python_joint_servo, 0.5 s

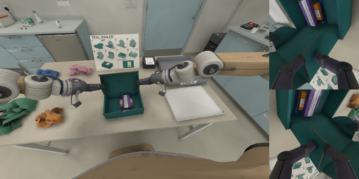R joints 94 51 -104 121 -26 -12 53, 444 -106 185, 42 67 -61, -29 74 61, 0, tips 0 -5 144, 0 11 148. L joints 83 53 -87 118 -36 -9 48, 448 113 186, 40 -68 -61, 31 73 -61, 0, tips 0 6 143, 0 -10 148. Torso joints 496. Base. Head -10 50. Camera 98 -13 560, 63 -11 -77, -17 -99 0
right.servo_j([1.638, 0.893, -1.811, 2.104, -0.455, -0.203, 0.929])
right.gripper.move(0.000)
right.move_thumb(0.000, -0.005, 0.144)
right.move_index(0.000, 0.011, 0.148)
left.servo_j([1.440, 0.920, -1.520, 2.062, -0.627, -0.154, 0.845])
left.gripper.move(0.000)
left.move_thumb(0.000, 0.006, 0.143)
left.move_index(0.000, -0.010, 0.148)
torso.move(0.496)
base.move(0.000, 0.000, 0.000)
head.move(-0.173, 0.874)

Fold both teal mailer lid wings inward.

right.servo_j([1.277, 0.989, -1.886, 2.295, 0.002, -0.515, 0.269])
right.move_thumb(0.000, 0.006, 0.139)
right.move_index(0.000, -0.018, 0.131)
left.servo_j([1.088, 1.040, -1.591, 2.270, -0.192, -0.433, 0.263])
left.move_thumb(0.000, -0.003, 0.140)
left.move_index(0.000, 0.017, 0.133)
